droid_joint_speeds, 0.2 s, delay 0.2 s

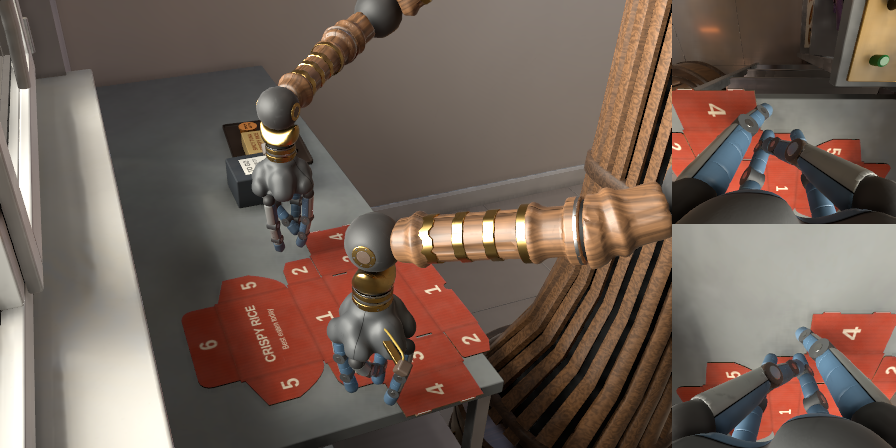R joints 42 55 -93 83 56 -84 -91, 698 -198 841, -1 0 -100, -71 71 1, 0, tips 0 26 162, 33 5 190, -1 35 190, -33 4 190. L joints 46 68 -108 83 69 -71 -91, 701 268 840, -1 0 -100, 71 71 0, 0, tips 0 -28 159, 32 -5 190, -1 -37 191, -32 -4 190. Torso joints 477. Base. Camera 1027 976 1675, -29 -78 -56, -94 35 0

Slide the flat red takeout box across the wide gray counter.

[-0.01, -0.04, -0.02, -0.07, -0.03, 0.05, -0.03, 1.00, 0.000, 0.000, 0.000, 0.000, 0.000, 0.000, 0.000, 0.000, 0.000, 0.000, 0.000, 0.000, -0.02, -0.05, -0.02, -0.07, -0.03, 0.04, -0.02, 1.00, 0.000, 0.000, 0.000, 0.000, 0.000, 0.000, 0.000, -0.005, -0.001, 0.000, 0.000, 0.000, 0.000, 0.000, 0.000, 0.00]
